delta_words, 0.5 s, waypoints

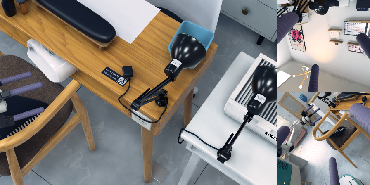R 143 1062 180, -53 7 85, 85 -2 53, 116. L -245 1135 589, 88 17 44, -46 16 87, 113. Camera 2139, 4 89 46, 100 -5 0

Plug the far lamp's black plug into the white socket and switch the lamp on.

R right 1 L right 50 down 24 away 35 tipaway 19 cw 4 tipleft 19
